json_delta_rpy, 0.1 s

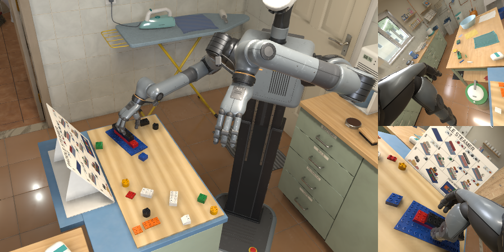R 221 -574 93, 1 1 -100, 83 -56 1, 52, tips 17 12 123, 27 80 125, 6 81 125, -13 40 66. L 592 -45 538, 0 0 -100, -100 0 0, 96, tips 17 13 122, 29 -106 123, 6 -107 125, -18 -107 121. Camera 1415 114 1191, -75 -25 -62, -35 93 5

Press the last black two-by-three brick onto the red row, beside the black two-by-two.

{"right": {"position": {"x": -6.9, "y": -0.8, "z": 0.4}, "rotation": {"roll": 0.0, "pitch": 0.1, "yaw": -4.1}, "ring": {"ring_x": 0.3, "ring_y": 0.1, "ring_z": 1.2}}, "left": {"position": {"x": 0.0, "y": 0.1, "z": 0.0}}}
